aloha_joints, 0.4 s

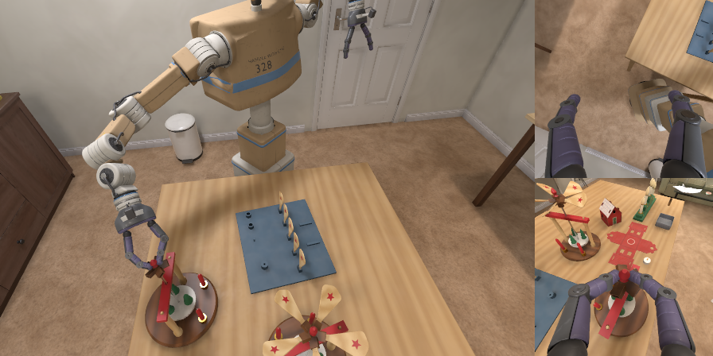R joints -29 65 51 71 -49 -4 149, 366 -765 295, 77 -24 -59, -29 -96 1, 9, tips 0 -12 146, 0 13 146. L joints 6 136 26 143 -46 29 -109, 290 300 459, 33 -11 -94, -23 -97 3, 126, tips 0 75 146, 0 -74 147. Torso joints 601. Base. Camera 811 -807 920, -49 50 -71, 74 67 -3
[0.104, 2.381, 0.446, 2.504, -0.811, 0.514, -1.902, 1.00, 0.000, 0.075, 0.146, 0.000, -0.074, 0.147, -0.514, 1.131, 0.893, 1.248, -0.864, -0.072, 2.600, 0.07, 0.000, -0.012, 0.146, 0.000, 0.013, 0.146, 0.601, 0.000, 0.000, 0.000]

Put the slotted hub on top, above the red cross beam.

[0.104, 2.381, 0.446, 2.504, -0.812, 0.514, -1.902, 1.00, 0.000, 0.075, 0.146, 0.000, -0.074, 0.147, -0.499, 1.131, 0.855, 1.222, -0.836, -0.063, 2.581, 0.00, 0.000, -0.008, 0.144, 0.000, 0.007, 0.143, 0.601, 0.000, 0.000, 0.000]
